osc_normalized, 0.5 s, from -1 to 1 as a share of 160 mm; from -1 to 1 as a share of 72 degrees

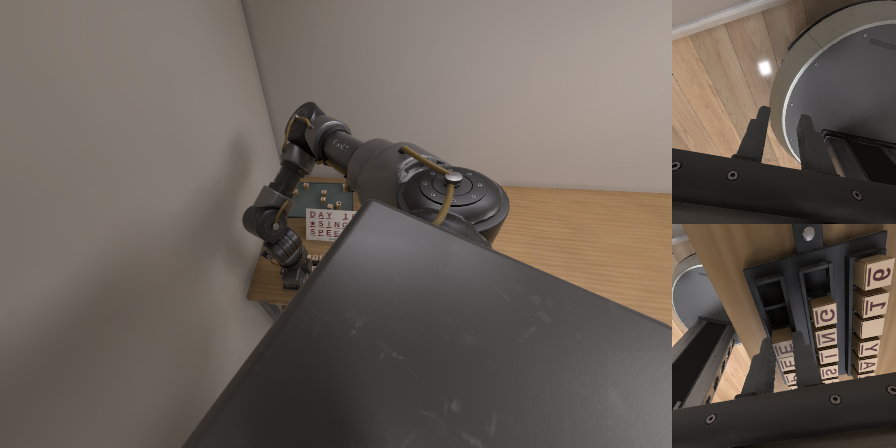R 334 -258 892, -13 -6 -99, 46 -89 0, 19. L 73 254 480, 0 0 -100, 0 -100 0, 30. Base. Head -58 53. Camera 90 -64 1573, 32 -51 -80, -85 -53 0

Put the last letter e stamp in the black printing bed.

[0.001, 0.000, -0.023, 0.000, 0.000, 0.000, 0.84, 0.000, 0.000, 0.000, 0.000, 0.000, 0.000, 0.45, 0.000, 0.000, 0.000, 0.000, 0.000]
